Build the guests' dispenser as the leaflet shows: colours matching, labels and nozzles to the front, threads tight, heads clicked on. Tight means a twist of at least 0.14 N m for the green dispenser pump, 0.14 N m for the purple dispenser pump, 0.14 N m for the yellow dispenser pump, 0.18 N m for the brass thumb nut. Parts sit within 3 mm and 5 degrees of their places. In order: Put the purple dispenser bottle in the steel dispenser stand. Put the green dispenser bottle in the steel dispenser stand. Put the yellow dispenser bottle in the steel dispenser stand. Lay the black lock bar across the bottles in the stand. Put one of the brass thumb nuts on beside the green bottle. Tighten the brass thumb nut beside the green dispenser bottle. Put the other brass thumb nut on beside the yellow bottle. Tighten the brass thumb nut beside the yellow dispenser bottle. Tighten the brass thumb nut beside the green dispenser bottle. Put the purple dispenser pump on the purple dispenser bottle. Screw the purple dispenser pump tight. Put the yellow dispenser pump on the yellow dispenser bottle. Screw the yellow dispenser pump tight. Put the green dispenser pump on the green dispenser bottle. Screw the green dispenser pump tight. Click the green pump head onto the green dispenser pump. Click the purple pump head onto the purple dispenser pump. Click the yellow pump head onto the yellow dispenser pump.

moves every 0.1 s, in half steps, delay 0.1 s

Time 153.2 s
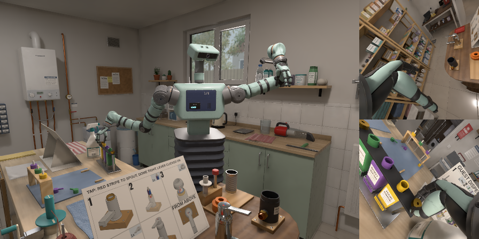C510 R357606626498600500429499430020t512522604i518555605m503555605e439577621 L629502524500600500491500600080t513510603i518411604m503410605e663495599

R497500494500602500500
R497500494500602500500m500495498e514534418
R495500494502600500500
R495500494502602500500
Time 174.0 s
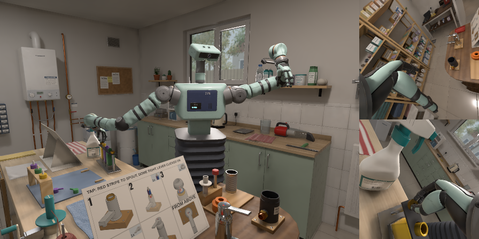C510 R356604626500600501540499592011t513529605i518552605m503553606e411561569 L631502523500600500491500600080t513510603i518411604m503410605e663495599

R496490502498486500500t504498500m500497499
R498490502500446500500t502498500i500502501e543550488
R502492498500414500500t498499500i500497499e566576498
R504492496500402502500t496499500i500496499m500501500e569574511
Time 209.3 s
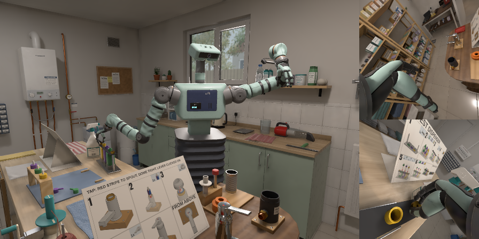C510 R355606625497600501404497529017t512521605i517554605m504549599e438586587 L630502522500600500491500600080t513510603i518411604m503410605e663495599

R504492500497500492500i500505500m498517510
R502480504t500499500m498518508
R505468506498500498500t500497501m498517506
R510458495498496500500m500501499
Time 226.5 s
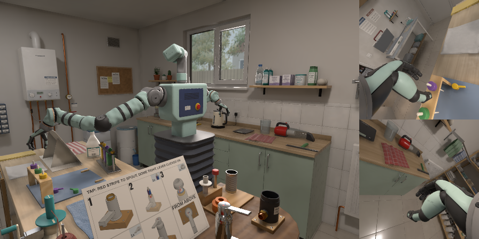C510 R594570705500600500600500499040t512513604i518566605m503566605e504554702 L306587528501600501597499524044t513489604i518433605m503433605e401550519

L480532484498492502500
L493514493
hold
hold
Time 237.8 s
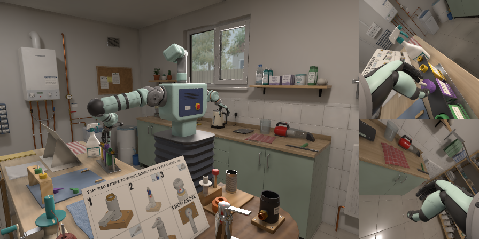C510 R594570705500600500600500499040t512513604i518566605m503566605e504554702 L374598601501600500579499438025t513480605i518442606m504441605e396531516

L500496502500408502500t500499500i500502500m500501500
L500498500498408502500t500491498i500506498m500503499
L502498500498410500500t500498500i500500499m500501500e493564575
L502508502498440502500t500495499i500504499m500503499
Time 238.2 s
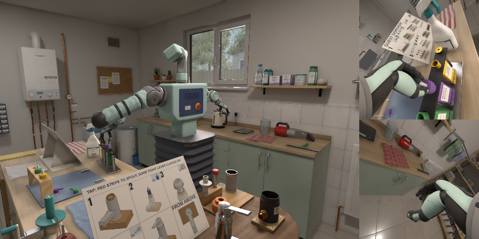C510 R594570705500600500600500499040t512513604i518566605m503566605e504554702 L374598601501600501600499504017t513476604i518447605m504445605e396549527

L500522502496482502500t500502501i500497501m500500501
L502520498498534500500i500498501
L503516494500584500500m500499501
L501516494500610500500i500497501m500498501e502416421
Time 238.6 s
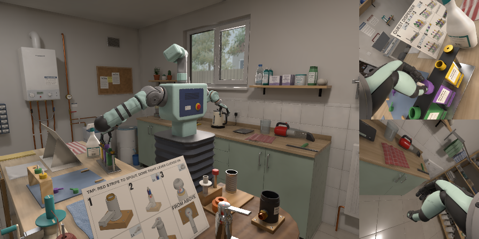C510 R595570705500600500600500499040t512513604i518566605m503566605e504554702 L374600602500600500598500519012t513473604i518449605m504448605e395552531

L500516496500618498500t499503501i500497501e501402432
L500518496500618498500t499504501e503406449
L500518496500616498500t498505501i501497501
L500518496500598498500i501496501m500497501
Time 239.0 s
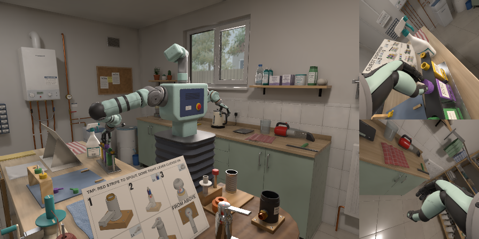C510 R595570704500600500600500499040t512513604i518566605m503566605e504554702 L375600602499600500579500439012t514472604i517448605m504448605e395532517

L498516496502576498500t498506501
L497516494502564498500i501495501
L495516494500560498500
L493516495500560500500t499506502i501494502
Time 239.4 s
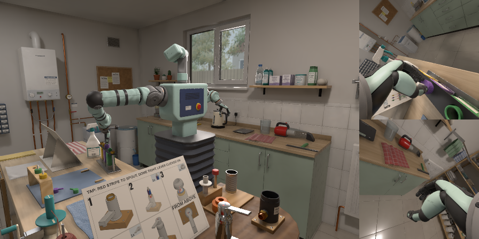C510 R595570705500600500600500499040t512513604i518566605m503566605e504554702 L375600601500600500527500404012t512473604i518448605m504447604e393519518

L494516497500562500500t499507502i500494502m499496502e493528513
L496516496500564498500e497546508
L498516496500572498500i500493502
L496516496500592498500t498507501i500498500
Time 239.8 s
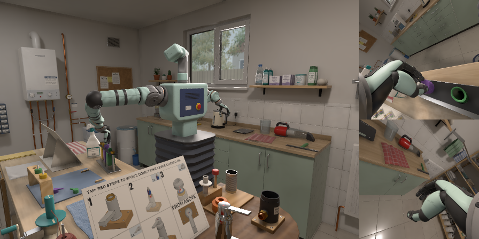C510 R595570705500600500600500499040t512513604i518566605m503566605e504554702 L375600601499600499481499402015t514474604i518445606m503447605e392521520

L496516498502610498500t498507501i500503499m500496502
L496516498502616498500t498507501
L496516498500616498500
L496516500498616498500t497507501e479528589
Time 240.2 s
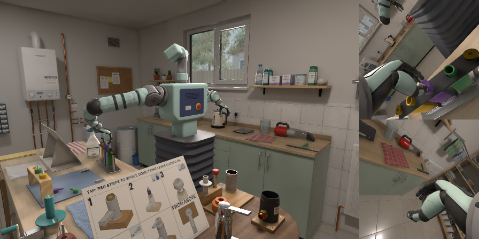C510 R595570704500600500600500499040t512513604i518566605m503566605e504554702 L375600601499600501418500443016t513475604i518445606m503447605e387531531

L496510500498598500500i500501500e481512576
L498496500498552498500
L500484500500498498500t499502501m500495503
L502486498500440500500t501496500m500497502
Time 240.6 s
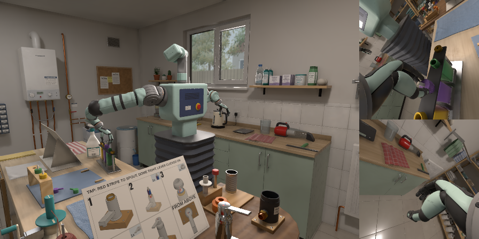C510 R594570705500600500600500499040t512513604i518566605m503566605e504555702 L374600601500600500400500505021t511480605i518446606m503445606e383534545

L504492496500400500500t502495499m500502499
L506496495500386500500t502495499
L504496498502386502500m500503498
L502496500502386502500t500499500e529454427
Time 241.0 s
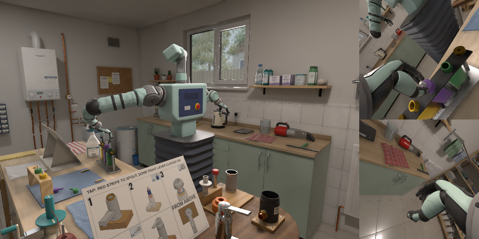C510 R594569705500600500600500499040t512513604i518566605m503566605e505554702 L374599601500600499417499445018t512476605i518446605m503445606e387530532

L502496502502392500500
L500498502502410500500
L502498500502426502500
L504496500502432502500
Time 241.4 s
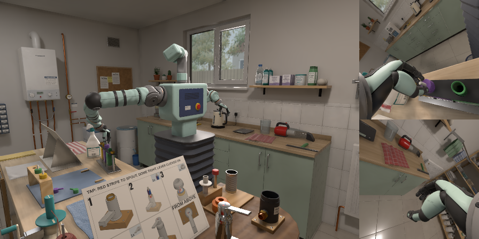C510 R594570705500600500600500499040t512513604i518566605m503566605e504554702 L374599601500600499481499402016t513475605i518447605m503446605e392520520

L506496501502436500500
Re502500500 L506496501502438500500e512518483
L502496502502438502500e520552474
L500496500500428502500
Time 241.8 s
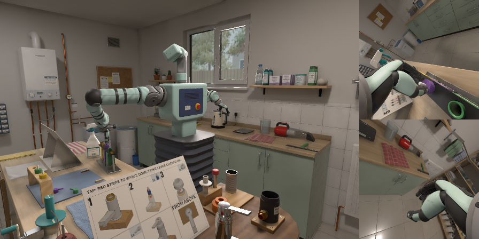C510 R594570705500600500600500499040t512513604i518566605m503566605e504554702 L375599601501600499530499405016t513475605i518447605m503446605e394518517

L500498498500406502500e514580497
L498496500500390502500
L498496500500384502500
L500496502498384502500
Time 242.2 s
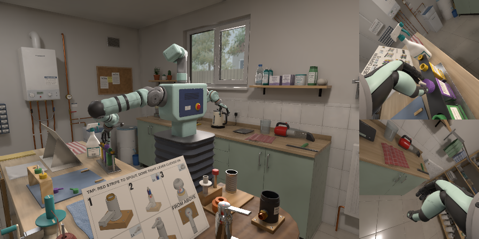C510 R594569704500600500600500499040t512513604i518566605m503566605e504554702 L374599601501600500584499445016t513475605i518447605m503446605e397534516

L500496502498384502500
L500502502496404502500
L502516502496450502500
L502524500496504502500
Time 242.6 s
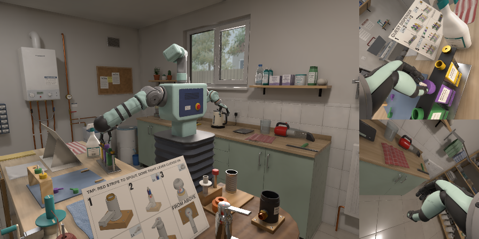C510 R594570705500600500600500499040t512513604i518566605m503566605e504555702 L374599601500600501597499525016t513475605i518447605m503446605e396554532

L504516496498562500500
L505514493498600498500e497422424
L502514496498616498500t500499500e497402426
L500514496500618498500m501499502e500400440
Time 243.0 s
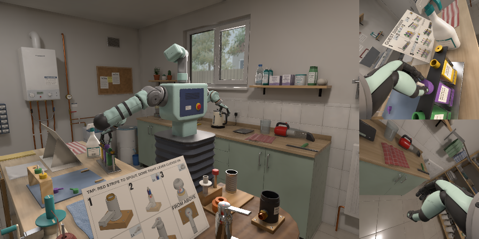C510 R595570705500600500600500499040t512513604i518566605m503566605e504554702 L374600602499600500599501490016t513475605i518446606m503447604e396547525

L501516494500618498500
L501516494500610498500
L500514496500588496500m500499503
L498514496502572496500m500498503
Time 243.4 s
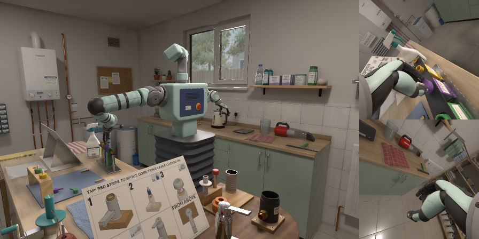C510 R595570704500600500600500499040t512513604i518566605m503566605e504555702 L375601602499600499556500417015t513475604i518446606m504447604e395526516

L497514494502566498500
L495514492500564500500m500496504
L495514494500564498500e495528511
L496514496500566498500m499495504
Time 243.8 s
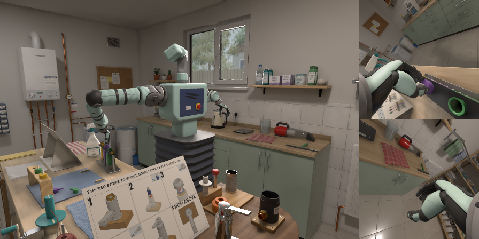C510 R595570705500600500600500499040t512513604i518566605m503566605e504555702 L375601601499600499508499400015t513476605i518446606m504449604e392518519

L497514494500574498500i499500499m499494504
L498516496500592498500t498498499m499493504
L496514496500608498500m500492504
L496514498498614496500t497498499
